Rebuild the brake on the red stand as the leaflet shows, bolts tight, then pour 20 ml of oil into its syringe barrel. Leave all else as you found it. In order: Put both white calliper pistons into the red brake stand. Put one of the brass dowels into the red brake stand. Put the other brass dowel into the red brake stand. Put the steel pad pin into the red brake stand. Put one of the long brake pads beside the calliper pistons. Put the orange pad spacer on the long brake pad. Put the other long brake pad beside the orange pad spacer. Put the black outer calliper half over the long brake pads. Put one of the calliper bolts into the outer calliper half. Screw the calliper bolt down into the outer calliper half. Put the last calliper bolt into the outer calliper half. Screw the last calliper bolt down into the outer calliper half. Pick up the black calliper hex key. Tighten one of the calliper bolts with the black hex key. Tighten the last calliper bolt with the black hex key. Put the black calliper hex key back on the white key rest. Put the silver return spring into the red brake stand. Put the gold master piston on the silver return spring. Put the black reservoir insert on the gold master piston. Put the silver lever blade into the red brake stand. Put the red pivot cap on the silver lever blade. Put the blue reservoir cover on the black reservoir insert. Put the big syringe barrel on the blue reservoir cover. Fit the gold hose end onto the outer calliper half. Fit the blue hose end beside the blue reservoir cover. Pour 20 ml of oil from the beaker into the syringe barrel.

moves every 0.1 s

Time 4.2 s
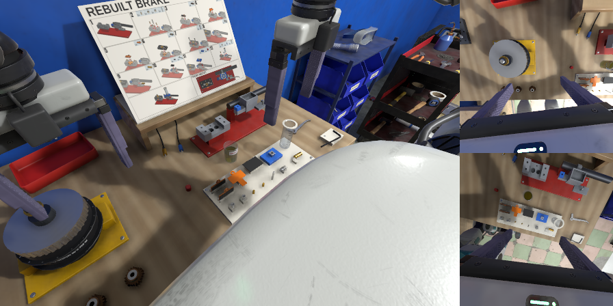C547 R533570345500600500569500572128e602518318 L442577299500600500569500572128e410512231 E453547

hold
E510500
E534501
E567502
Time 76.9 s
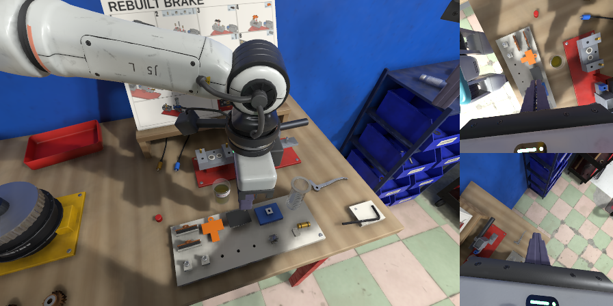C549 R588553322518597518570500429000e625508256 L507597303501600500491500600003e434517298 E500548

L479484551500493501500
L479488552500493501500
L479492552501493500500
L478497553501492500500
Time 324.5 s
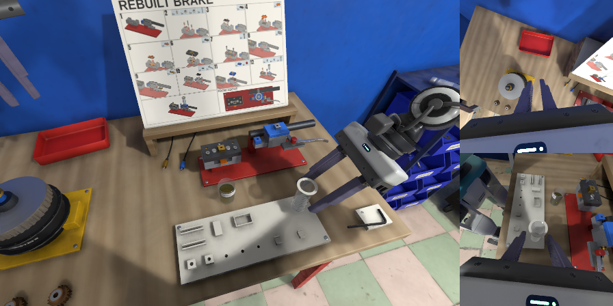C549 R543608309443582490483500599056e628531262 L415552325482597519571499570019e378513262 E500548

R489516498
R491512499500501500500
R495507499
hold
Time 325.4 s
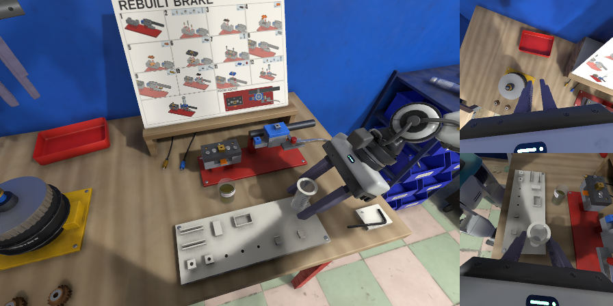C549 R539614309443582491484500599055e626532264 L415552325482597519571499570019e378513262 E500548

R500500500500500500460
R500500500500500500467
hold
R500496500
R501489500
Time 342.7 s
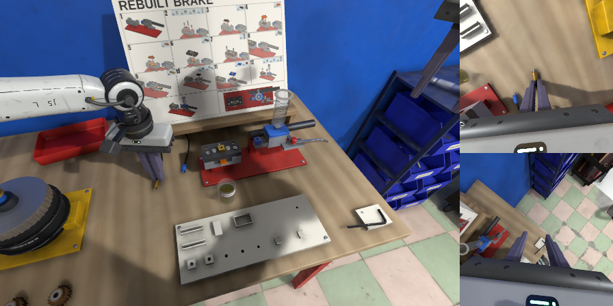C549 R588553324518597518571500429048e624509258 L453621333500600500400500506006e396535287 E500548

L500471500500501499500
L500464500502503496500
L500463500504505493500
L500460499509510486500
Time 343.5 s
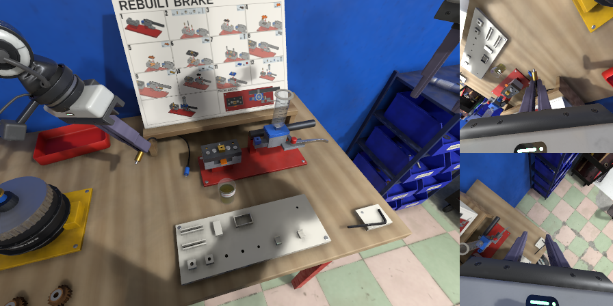C548 R588553324518597518571500429048e624509258 L453588332541588524413530540006e373533262 E500548

L501458499526517478500
L501458498528515478500
L500458498530514479500
L500461499529511482500
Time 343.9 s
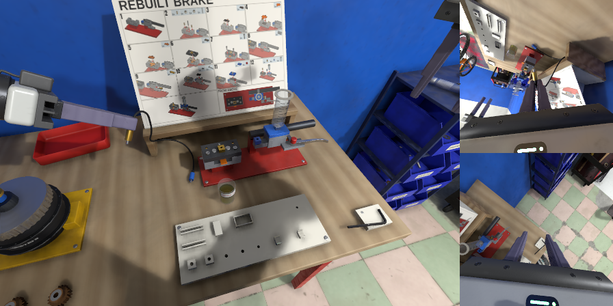C548 R588553324518597518571500429048e624509258 L453569331573555541437531571006e364537240 E500548

L500465500527508485500
L500467500525506486500
L500466499525504486500
L500465499524503487500
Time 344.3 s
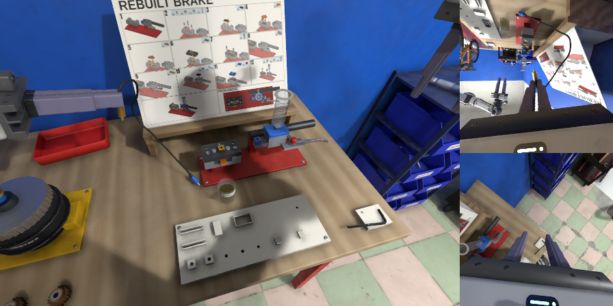C549 R588553324518597518571500429048e624509258 L452555331585520549449513585006e363538230 E500548

L500460499519502490500
L500456499513501493500
L500454498
L500454497502500499500
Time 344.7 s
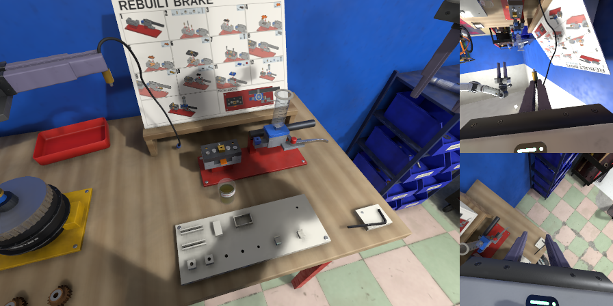C549 R588553324518597518571500429048e624509258 L452536331587501549451501587006e363537229 E500548

L500455498
L501455498
L500455499
L500455499
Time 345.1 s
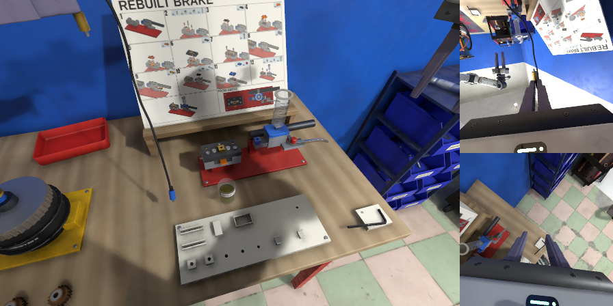C549 R588553324519597518571500429048e624509258 L452516330587501549451500587006e363536231 E500548

L500455498
Re500500500 L500456498e502492513
L500461499
L500468499
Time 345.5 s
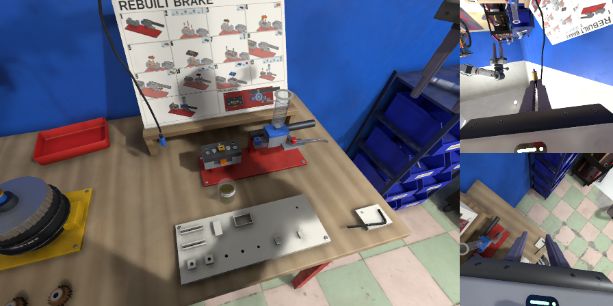C548 R588553324519597518571500429048e624509258 L452498329587501549451500587006e364533237 E500548

L499482499
hold
L500499500
hold
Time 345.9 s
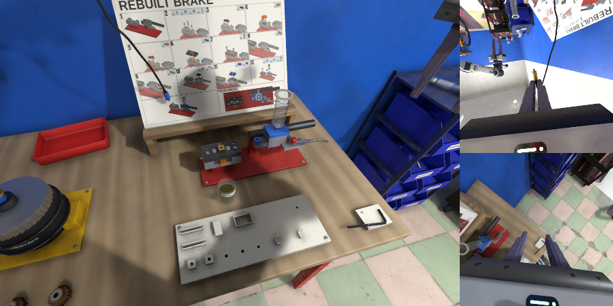C548 R588554324519597518571500429048e624509258 L452493329587500549451500587006e364532238 E500548

hold
hold
hold
hold
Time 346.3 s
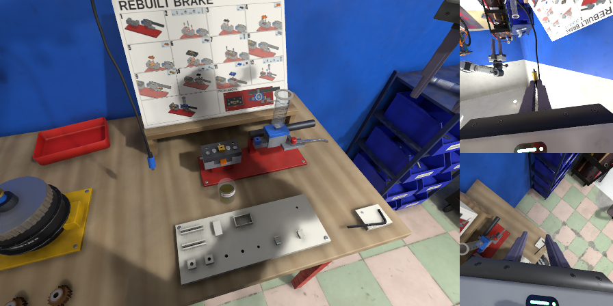C549 R588554324518597518571500429048e624509258 L452493329587500549451500587006e364532238 E500548

hold
hold
hold
hold
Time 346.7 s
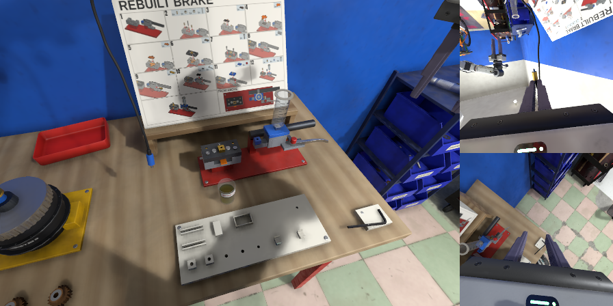C549 R588554324518597518571500429048e624509258 L452493329587500549451500587006e364532238 E500548

hold
hold
hold
hold
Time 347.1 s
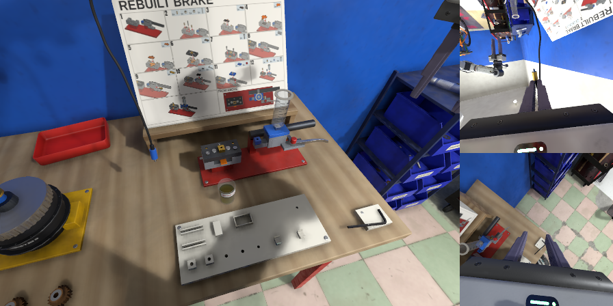C549 R588554324518597518571500429048e624509258 L452493329587500549451500587006e364532238 E500548

hold
hold
hold
hold
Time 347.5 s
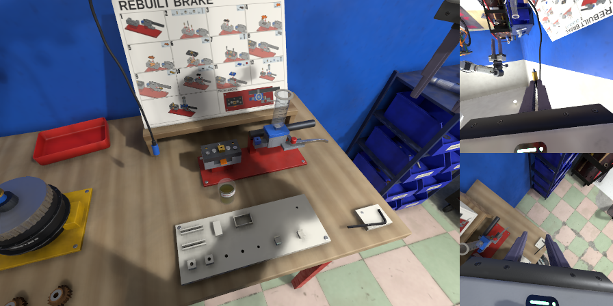C549 R588554324518597518571500429048e624509258 L452493329587500549451500587006e364532238 E500548

hold
hold
hold
hold
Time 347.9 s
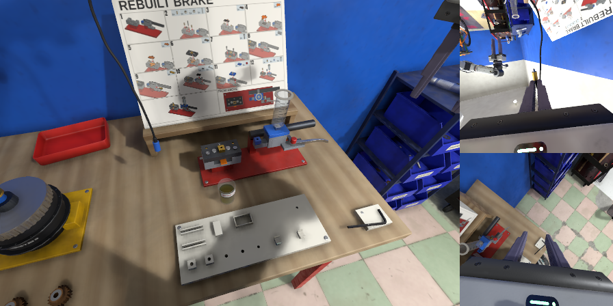C549 R588554324518597518571500429048e624509258 L452493329587500549451500587006e364532238 E500548

hold
hold
hold
hold
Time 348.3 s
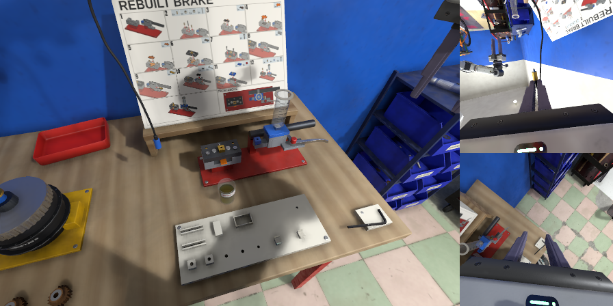C549 R588554324518597518571500429048e624509258 L452493329587500549451500587006e364532238 E500548

hold
hold
hold
hold
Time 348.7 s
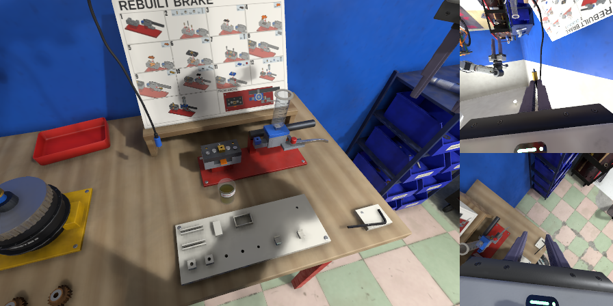C549 R588554324518597518571500429048e624509258 L452493329587500549451500587006e364532238 E500548

hold
hold
hold
hold
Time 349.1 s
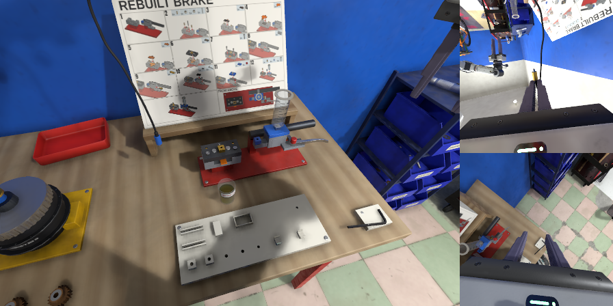C549 R588554324518597518571500429048e624509258 L452493329587500549451500587006e364532238 E500548

hold
hold
hold
hold
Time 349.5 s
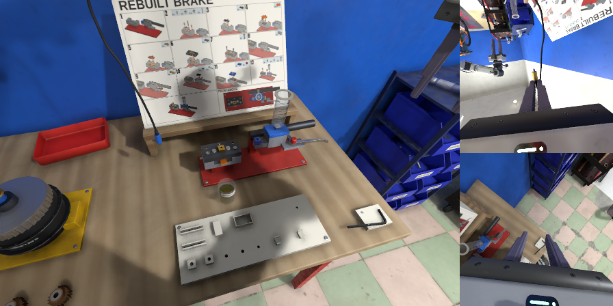C549 R588554324518597518571500429048e624509258 L452493329587500549451500587006e364532238 E500548

hold
hold
L490508494500503500500
L479517487500508501500
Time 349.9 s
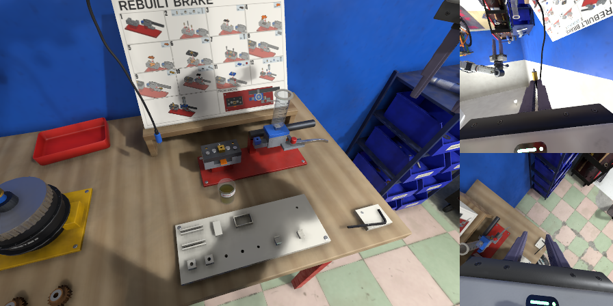C549 R588554324518597518571500429048e624509258 L450495328588501548452500588006e364533237 E500548

L469526481500514500500
L467532479500517500500
L474531483501514499500
L485526489501509499500
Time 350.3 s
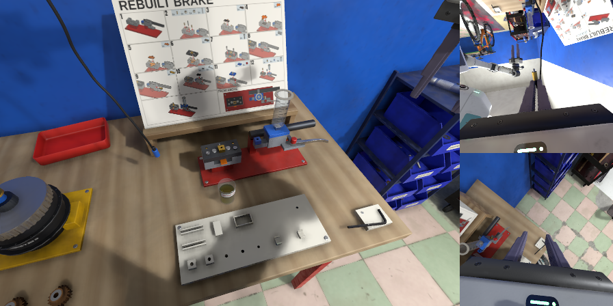C549 R588553324518597518571500429048e624509258 L438507320596500529471500596006e363535231 E500548

L494523495500505500500
L498522499
L500524500
L501527500
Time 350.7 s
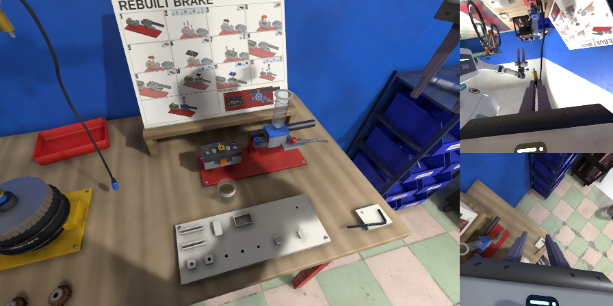C549 R588554324518597518571500429048e624509258 L436517319597499525475500597006e363536229 E500548

L500529500
L500531500
L500533500
L501531501
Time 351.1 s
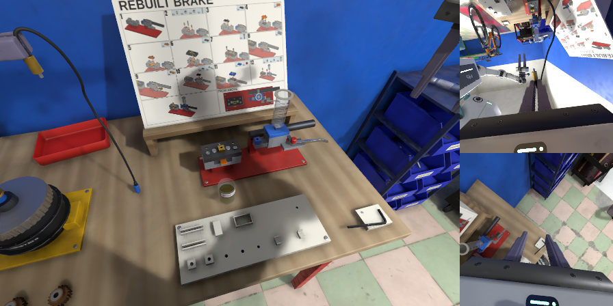C549 R588554324518597518571500429048e624509258 L436529319597499525475500597006e363536227 E500548

L506514502
L514498505
L528501510500498501500
L540514514500496501500
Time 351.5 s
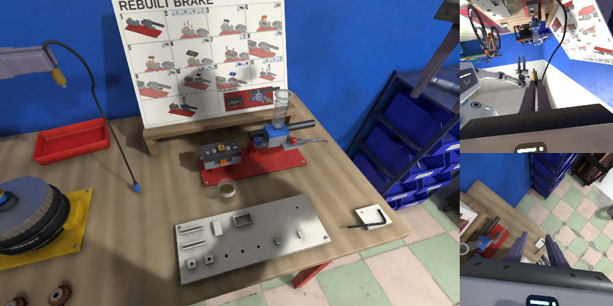C548 R588553324519597518571500429048e624509258 L443534321597500526474500597006e363537230 E500548

L546525517499495501500
L548531518499494500500
L548536517500493500500e504508525
L547538517500493501500e507509529
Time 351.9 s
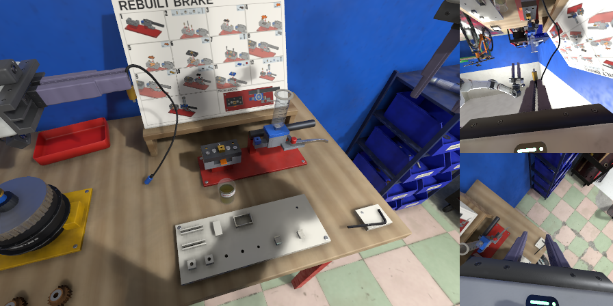C549 R588554324519597518571500429048e624509258 L463547328594500534466500594006e365541240 E500548

L545539517500493501500
L544542516500493500500
L542544515500493500500
L541545514500493500500
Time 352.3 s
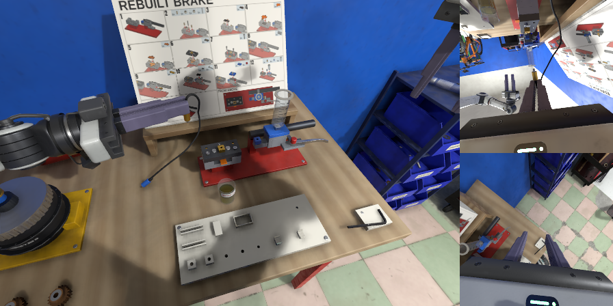C549 R588553324519597518571500429048e624509258 L483565335591501542458500591006e370551253 E500548

L536546513500494499500
L530544512500495499500
L519536508500496500500
L510525504
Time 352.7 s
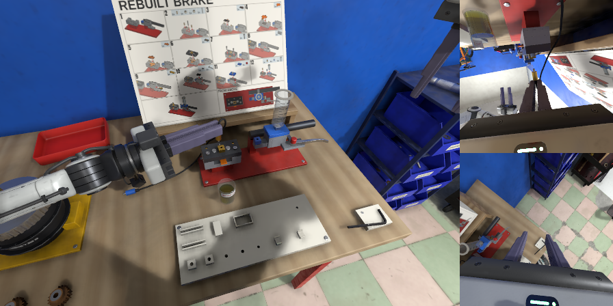C549 R588554324518597518571500429048e624509258 L496583340587500549451500587006e380571259 E500548

L504513501
hold
hold
hold
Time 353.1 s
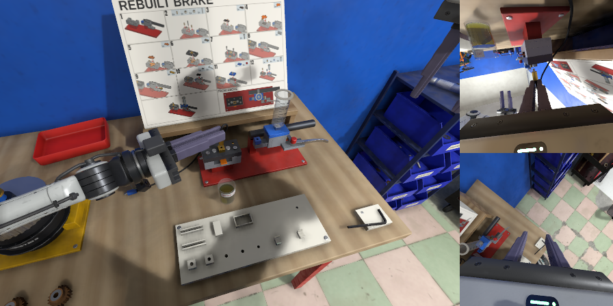C549 R588554324518597518571500429048e624509258 L497586340587500549451500587006e382574259 E500548

L500502500
L500504500
L500505500
L500505500
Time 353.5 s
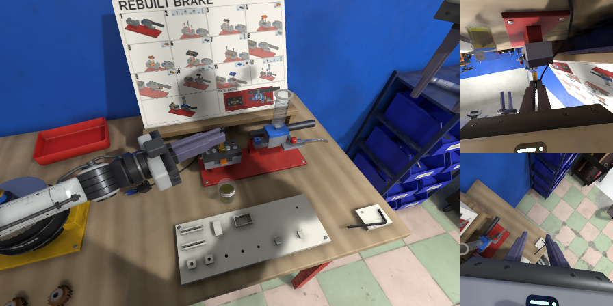C549 R588554324518597518571500429048e624509258 L497588340587500549451500587006e382575258 E500548

hold
hold
hold
hold
hold
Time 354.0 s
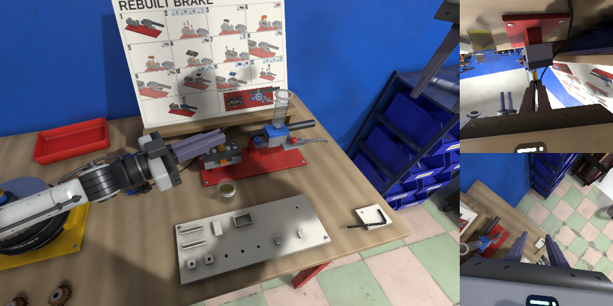C549 R588554324518597518571500429048e624509258 L497588340587500549451500587006e383575258 E500548

L500503500
L500506500
L500507500
L500509500
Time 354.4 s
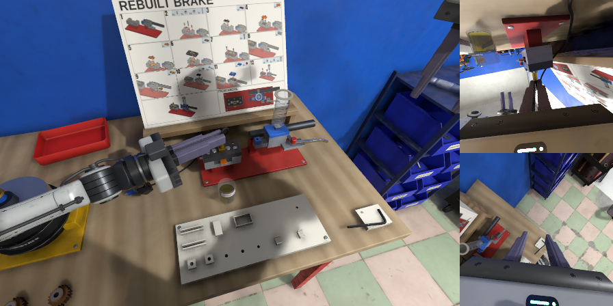C548 R588553324518597518571500429048e624509258 L497589340587499549451499587006e383576258 E500548

L500512500
L500515500498500501500
L500518500
L500520500
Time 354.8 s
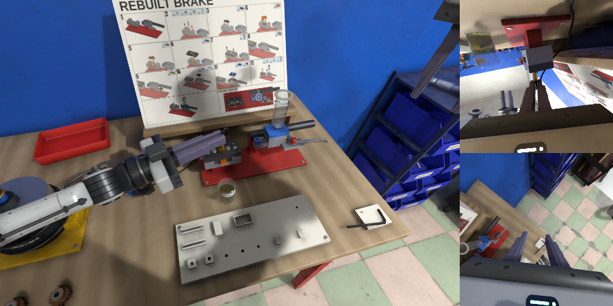C548 R588553324519597519571500429048e624509259 L497589341587495549451499587006e384578258 E500548

L500523500
L499525500
L499525500
L500526500
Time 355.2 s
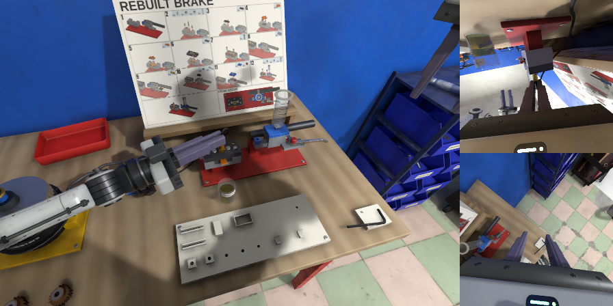C548 R588553324519596519571500429048e624509259 L497590341587494549451499587006e385580258 E500548

hold
hold
L500514500
L500504500
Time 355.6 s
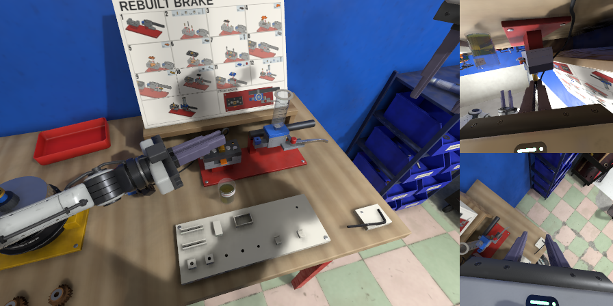C548 R588554324519597518571500429048e624509258 L497590341587496549451500587006e385579257 E500548

L500501500
hold
hold
hold
R500500500500500500482 L500501500500500500510
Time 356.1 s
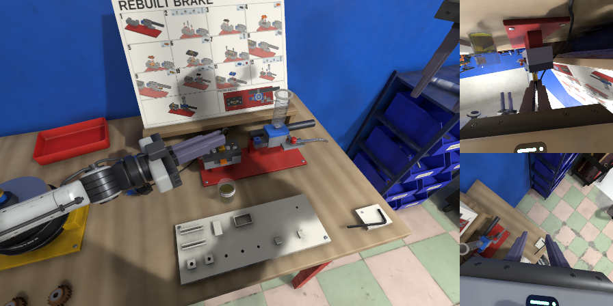C548 R588553324518597518571500429048e624509258 L497590340587499549451500587006e383576258 E500548

hold
R500501500
hold
hold
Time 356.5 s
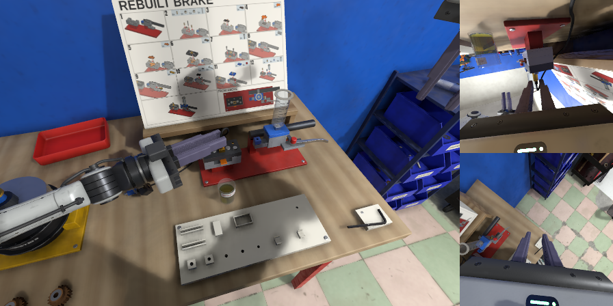C548 R588553324518597518571500429030e624509258 L497590340587499549451500587016e383577258 E500548

L500499500
R498501500500501500500 L499499499
R488504502500505501500 L491499495
R476508503501512503500 L484498491500500501500
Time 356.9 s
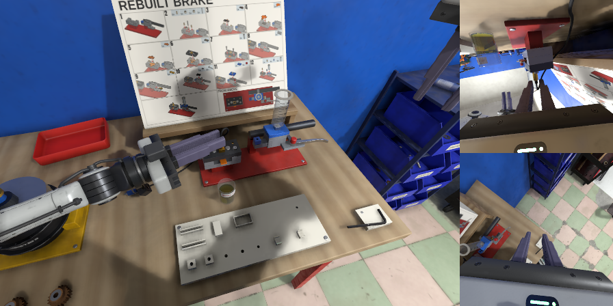C548 R587554324519597518569500428030e623509260 L496590340587499549451500587016e382576257 E500548

R471509504503523505500 L486487493500500502500
R472509504505530507500 L494476497501500504500
R480507503504526506500 L497476499502500507500
R489504501502518505500e494495504 L496481499502500509500
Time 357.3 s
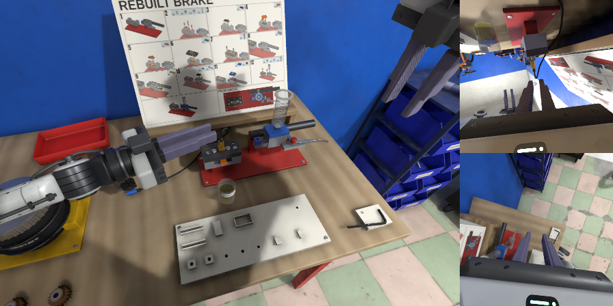C549 R574558326517597516537509407030e618507266 L491582337587504549451496587016e376566256 E500548

R493502501502513504500 L495483499502500509500
R493502501502512503500 L496483499502500509500
R493503501501512503500 L496483499501500510500
R493503501501512503500 L495483499502500510500
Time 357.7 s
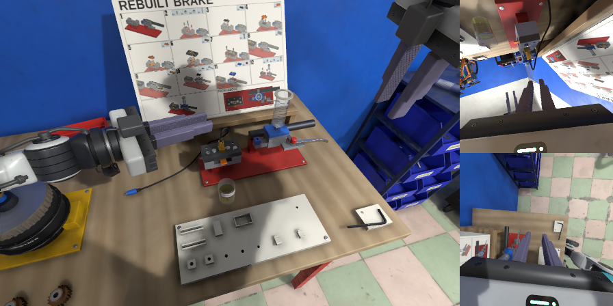C549 R571559326515598515517513402030e616505267 L490574337585515550452486587016e373550259 E500548

R494502501502512502500 L494485499502501510500
R494502501501511502500 L494488498502502510500
R495502501501511502500 L492488499502501510500
R495502501501511502500 L492489499502501510500
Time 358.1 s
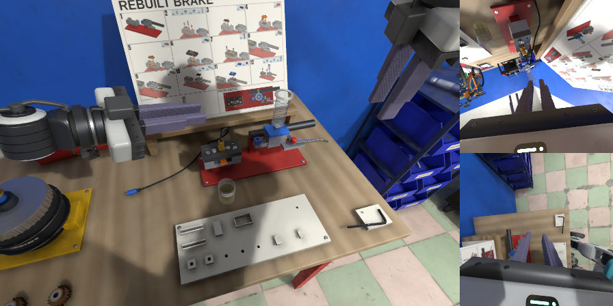C549 R569560327515598514499515401030e615505268 L486568336583526550456477586016e372531260 E500548

R494502500501510502500 L493489499502501510500
R494502501501510502500 L493489499502501511500
R494502501501510503500 L492489499502501511500
R494502501501510503500 L491490499501501510500e509464492
